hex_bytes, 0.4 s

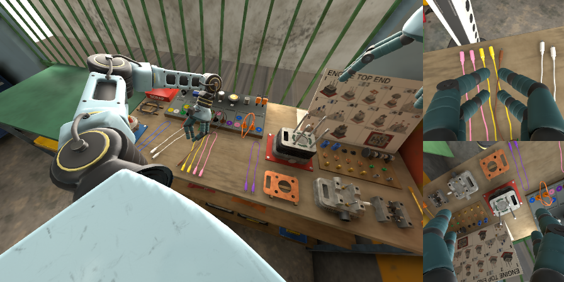R 354 172 272, 0 100 0, -74 0 68, 112, tips 19 -66 131, 19 66 131, -19 66 131, -19 -66 131. L -75 478 370, -32 77 -55, -86 0 51, 9, tips 19 13 131, 19 -12 131, -19 -13 131, -19 13 131. Base. Head 43 54. Camera 1400, 0 81 59, 100 0 0

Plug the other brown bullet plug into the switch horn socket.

800800800800800800000800800800800800800800800800800800800904864A20778A6A873EB7800800800800800800800800800800800800800800800800800
